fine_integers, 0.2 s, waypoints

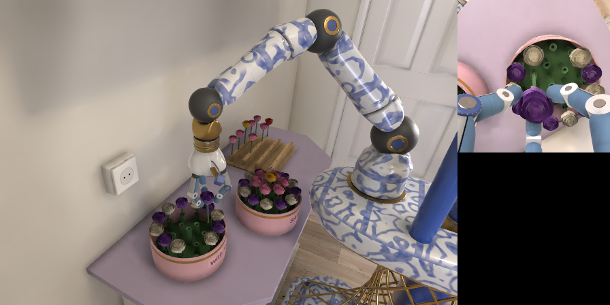R 427 339 242, -1 0 -100, 93 37 -1, 29, tips 0 -22 147, 21 12 147, -19 11 146. Base. Camera 96 815 725, 43 -74 -52, -86 -51 3
42739,33871,24154,-17543,-25984,51,2923,0,-2243,14680,2070,1235,14656,-1851,1057,14640,0,0,0

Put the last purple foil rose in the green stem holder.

42511,38163,21900,-17520,-25997,-96,1417,0,-1900,14575,1504,986,14458,-1333,788,14439,0,3,0
